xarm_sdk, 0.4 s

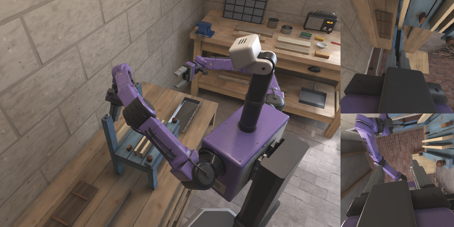R 527 -124 410, -9 100 0, 0 0 -100, 66. L 560 258 375, -20 51 -84, -93 -36 0, 11. Base. Camera -212 657 1196, 51 -51 -69, -70 -71 0
right.set_servo_cartesian([527.4, -123.8, 410.0, -90.0, -0.1, 5.3])
right.set_gripper_position(599)
left.set_servo_cartesian([560.1, 257.9, 374.8, 179.8, 33.4, -69.2])
left.set_gripper_position(99)
base.move(0.0, 0.0, 0.0)

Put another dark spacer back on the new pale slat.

right.set_servo_cartesian([527.5, -124.0, 409.9, -90.0, -0.1, 5.3])
left.set_servo_cartesian([559.5, 258.6, 298.9, 180.0, 33.2, -69.2])
left.set_gripper_position(0)
base.move(-0.2, 0.0, 0.0)
